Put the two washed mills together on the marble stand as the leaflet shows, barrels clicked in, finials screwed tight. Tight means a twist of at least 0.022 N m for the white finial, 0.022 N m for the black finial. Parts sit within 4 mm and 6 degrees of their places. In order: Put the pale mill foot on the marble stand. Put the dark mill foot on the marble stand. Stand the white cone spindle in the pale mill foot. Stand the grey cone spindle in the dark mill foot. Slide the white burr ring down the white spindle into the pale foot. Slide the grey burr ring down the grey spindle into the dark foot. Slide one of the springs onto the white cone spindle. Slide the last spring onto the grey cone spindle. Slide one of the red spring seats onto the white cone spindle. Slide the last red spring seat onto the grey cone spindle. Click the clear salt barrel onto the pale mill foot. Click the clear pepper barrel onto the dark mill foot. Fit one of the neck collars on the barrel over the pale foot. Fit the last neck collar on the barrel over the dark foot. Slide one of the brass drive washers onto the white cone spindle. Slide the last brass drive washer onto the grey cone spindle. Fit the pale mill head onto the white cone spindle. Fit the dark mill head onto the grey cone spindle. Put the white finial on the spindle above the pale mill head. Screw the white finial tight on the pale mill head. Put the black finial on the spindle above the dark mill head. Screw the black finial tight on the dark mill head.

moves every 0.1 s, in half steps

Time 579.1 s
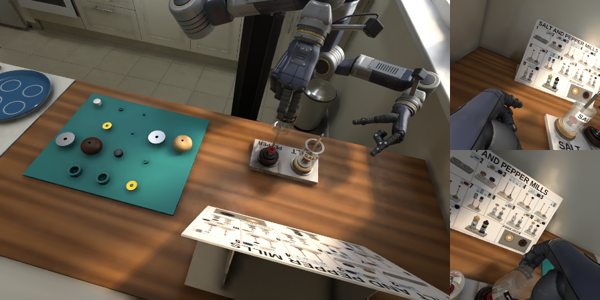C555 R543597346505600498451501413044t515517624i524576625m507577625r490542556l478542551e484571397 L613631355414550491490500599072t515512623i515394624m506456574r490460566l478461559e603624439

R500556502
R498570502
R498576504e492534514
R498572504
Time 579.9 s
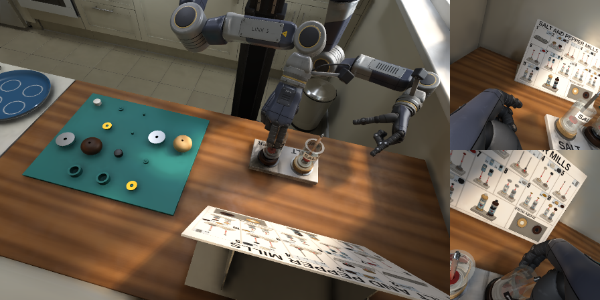C555 R543623345507600502451505413044t515517624i524576625m507577625r490542556l478542551e483583402 L613631355414550491490500599072t515512623i515394624m506456574r490460566l478461559e603624439

R488512488
R496508498504500498500
R502504508
R506500512
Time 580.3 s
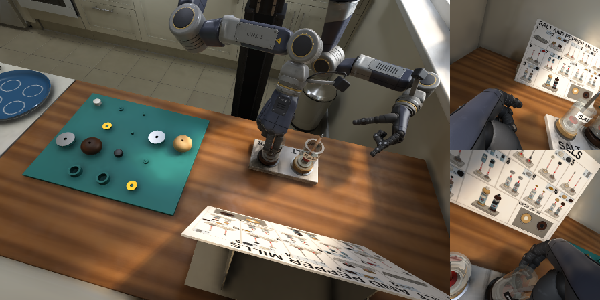C555 R542625343510599508452512413044t515517624i524576625m507577625r490542556l478542551e482584402 L613631355414550491490500599072t515512623i515394624m506456574r490460566l478461559e603624439

R504498510
R500498506
R500500508494500502500
R502502510490500504500
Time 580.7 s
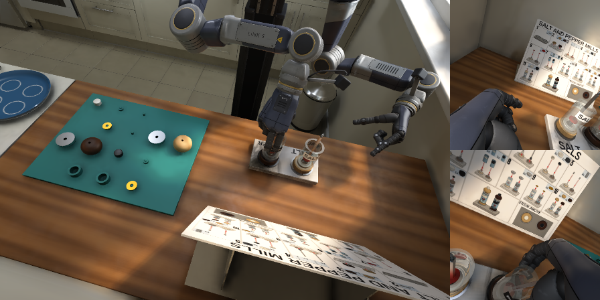C555 R543625345509599506452510413044t515517624i524576625m507577625r490542556l478542551e482584403 L613631355414550491490500599072t515512623i515394624m506456574r490460566l478461559e603624439

R504502510488500506500
R504502508488500506500
hold
hold
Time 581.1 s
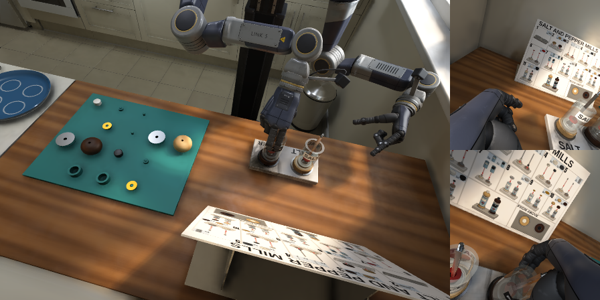C555 R543626346506600499451502413044t515517624i524576625m507577625r490542556l478542551e483586403 L613631355414550491490500599072t515512623i515394624m506456574r490460566l478461559e603624439

hold
hold
R498506504t502526494i499489499m499487496r500501500e498496498
R498514504t504541486i498481496m499479493l501499501
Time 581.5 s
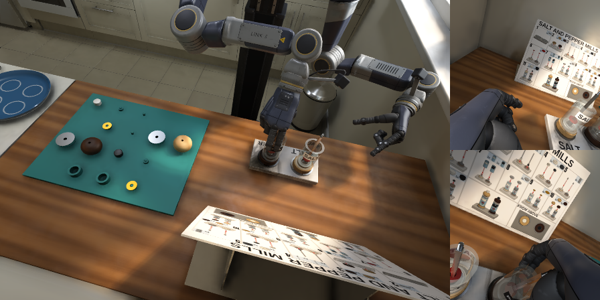C555 R543626346506600498451501413044t515517624i524576625m506577625r490543556l478542551e482585403 L613631355414550491490500599072t515512623i515394624m506456574r490460566l478461559e603624439

R496520504500500502500t506549480i497476494m499475491l501499500
R496528504t506550479i497475493m500474490
R496534504i497474493
R496538502m500475491
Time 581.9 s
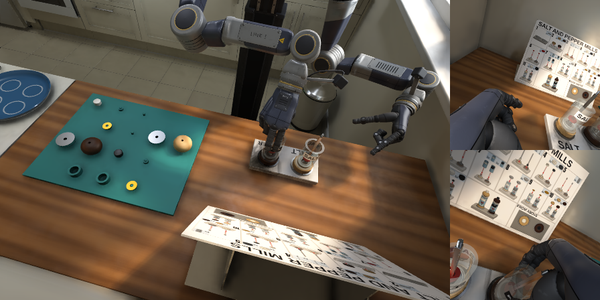C555 R543627346506600497451500413043t515518624i524575625m507576624r490543556l478541551e482586403 L613631355414550491490501599072t515512623i515394624m506456574r490460566l478461559e603624439

R498538502
hold
hold
R498524502
R500510502
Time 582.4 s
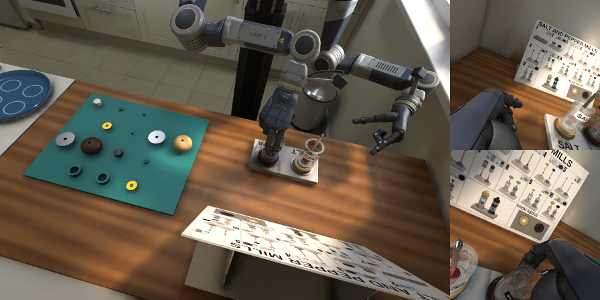C555 R543627346506600497451500413043t515517624i524575625m506576624r490543556l478541551e482586403 L613631355414550491490501599072t515512623i515394624m506456574r490460566l478461559e603624439

R500500502
R500490502
R500490504
hold
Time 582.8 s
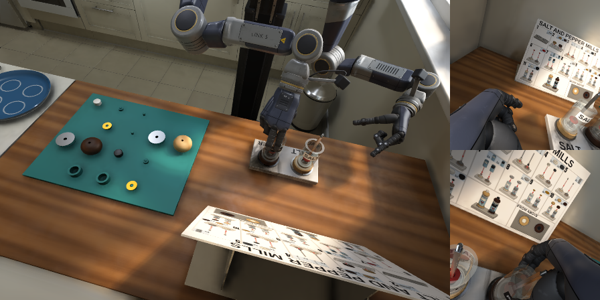C555 R543626346505600499451502413043t515517624i524575625m507576625r490543556l478541551e483585403 L613631354414550491490500599072t515512623i515394624m506456574r490460566l478461559e603624439

hold
hold
hold
R500500502
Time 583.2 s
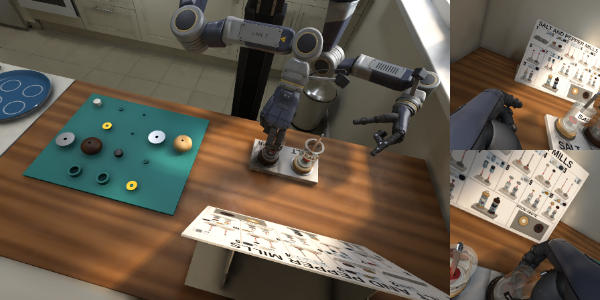C555 R543626346505600499451501413043t515517624i524575625m507576625r490543556l478541551e483585403 L613631355414550491490500599072t515512623i515394624m506456574r490460566l478461559e603624439

R500504502t504539487i498480495m499480494
Rt501514498i499493499m500493499
R498500504t500499500i500501500m500501500
Rt500498500i500502500m500502500
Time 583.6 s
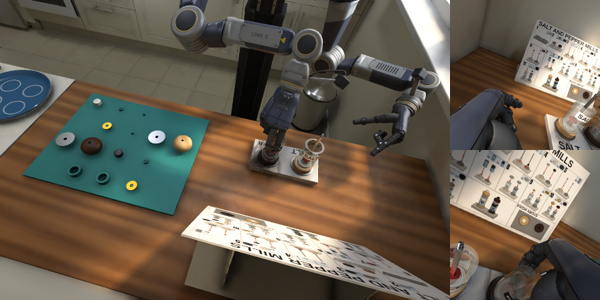C555 R543626346505600498451501413046t515515625i524576625m506577625r490543556l478541551e483585403 L613631355414550491490500599072t515512623i515394624m506456574r490460566l478461559e603624439

Rt500498500i500503500m500503500
Rt500497500i500504500m500504500
Rt501489499i499511500m500512500r500499502l500500503
Rt501491500i499508500m500510500r500498506l500499503
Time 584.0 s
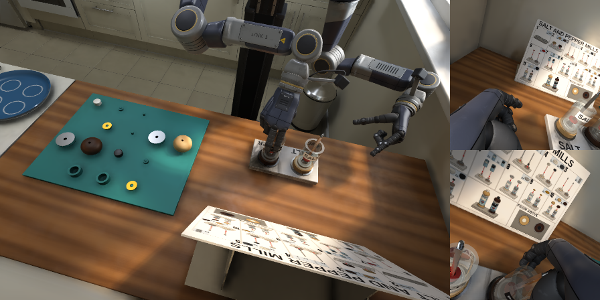C555 R543627346505600499451501413058t515510624i524582626m506584625r490543557l478541552e483586403 L613631355414550491490500599072t515512623i515394624m506456574r490460566l478461559e603624439

Rt500495500m500504500r500499505l501498506
Rt500501500m500498500
R498496502r500500502l500500503
R498484502r500500502l500500502
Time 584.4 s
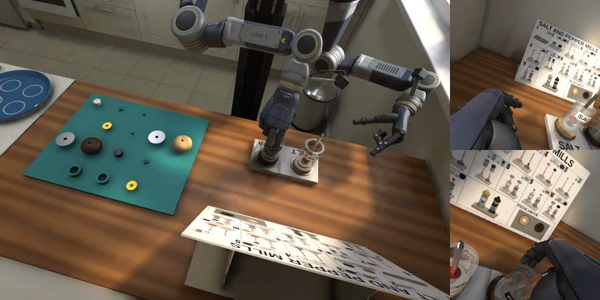C555 R543626346505600499451501413065t515506624i523587625m506587625r490541562l479539557e483585403 L613631355414550491490500599072t515512623i515394624m506456574r490460566l478461559e603624439

R498470502r500500502l500500502
R498458502r500500502e500478488
R500454502e500474488
R498458504r500499501
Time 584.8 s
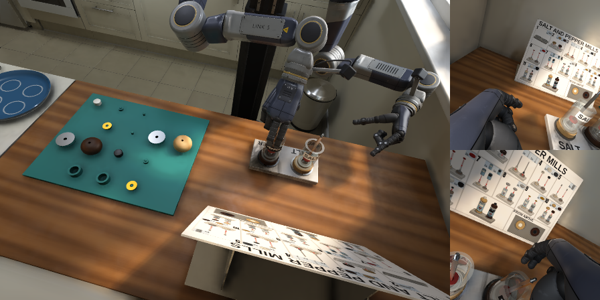C555 R543619346505600499451501413065t515507624i523587625m506587625r490541565l478539559e483582401 L613631355414550491490500599072t515512623i515394624m506456574r490460566l478461559e603624439

R498466504r500499501
R498480502
hold
hold
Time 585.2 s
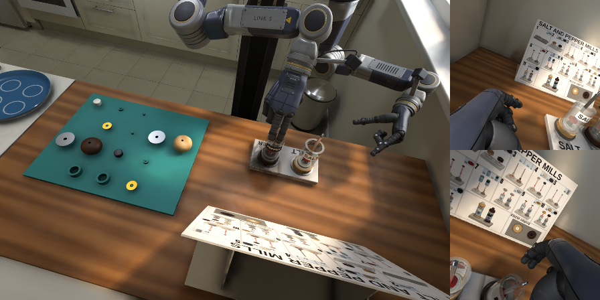C555 R543614346505600499451501413065t515507624i523587625m506587625r490540566l478539559e483580400 L613631355414550491490500599072t515512623i515394624m506456574r490460566l478461559e603624439

hold
Rt500499500i500501500m500499500
Rt500495501i498506501m499487496
Rt500489500i495513500m499466480
Rt500485499i493515498m500462462
Rt500487498i494511497m500474460
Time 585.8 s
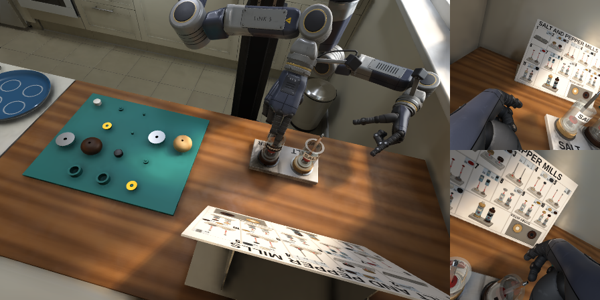C555 R543614346505600499451501413065t515499625i520597626m505560612r490540566l478539559e483580400 L613631355414550491490500599072t515512623i515394624m506456574r490460566l478461559e603624439

Rm501491475
Rm501499488
Ri500501500m500500494
hold
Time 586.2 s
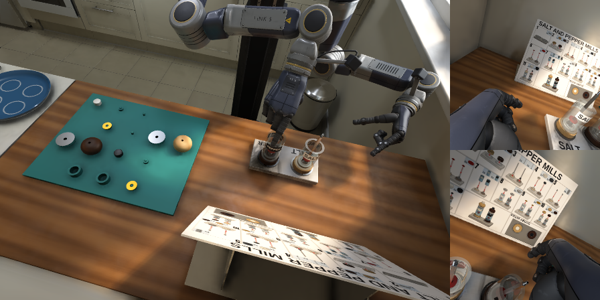C555 R543614346505600499451501413071t515488623i515606623m506544576r490540566l478539559e483580400 L613631355414550491490500599072t515512623i515394624m506456574r490460566l478461559e603624439

hold
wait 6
R496496504
R488484506
R474472508
